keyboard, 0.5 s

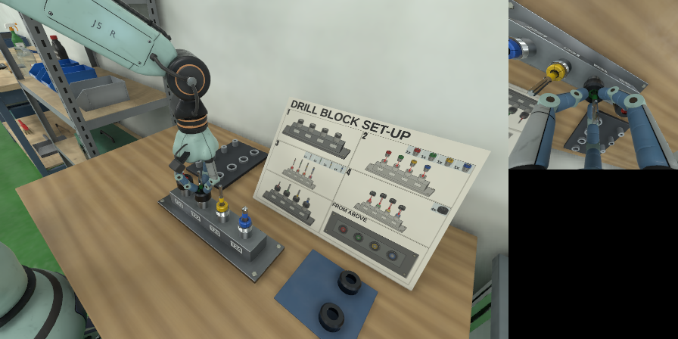R -121 364 432, -1 100 0, -77 0 64, 18, tips 0 -17 146, 15 9 147, -15 8 146. Base. Camera 481, 1 59 80, 100 -1 0

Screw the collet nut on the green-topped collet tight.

> a1 f7 e1
